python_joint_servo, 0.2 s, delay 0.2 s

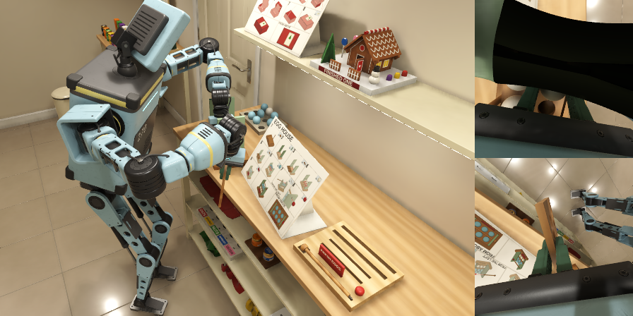R joints 112 46 -88 100 106 -95 -38, 457 -215 216, -14 11 -98, -99 -7 13, 9. L joints 122 50 -120 128 86 -55 8, 382 169 104, 9 -24 -97, -93 -36 0, 42. Torso joints 480. Base. Camera 630 -1192 999, -11 81 -58, 99 14 1
right.servo_j([1.963, 0.800, -1.543, 1.751, 1.844, -1.655, -0.663])
right.gripper.move(0.009)
left.servo_j([2.131, 0.877, -2.092, 2.233, 1.493, -0.962, 0.134])
left.gripper.move(0.042)
torso.move(0.480)
base.move(0.000, 0.000, 0.000)

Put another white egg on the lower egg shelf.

right.servo_j([1.964, 0.799, -1.542, 1.748, 1.845, -1.656, -0.665])
right.gripper.move(0.000)
left.servo_j([2.088, 0.867, -2.107, 2.214, 1.440, -0.936, 0.144])
left.gripper.move(0.039)
